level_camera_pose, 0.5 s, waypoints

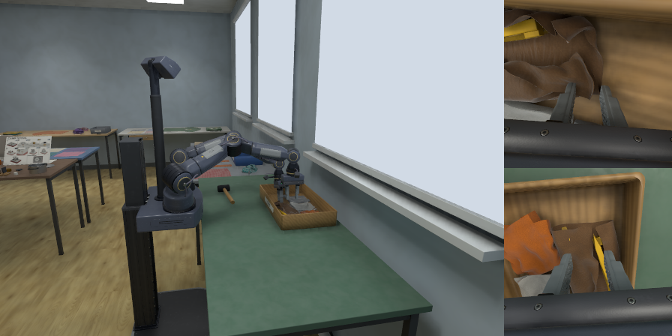R 209 546 1512, 0 100 -1, -98 0 -20, 40. L 174 655 1756, 5 97 -25, -19 25 95, 31. Base. Camera 688, 0 25 97, 100 0 0
R552636628500600499402500480040 L543664689505597475481525595031 B500500500

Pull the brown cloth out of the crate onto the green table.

L543664689505597476481525595025
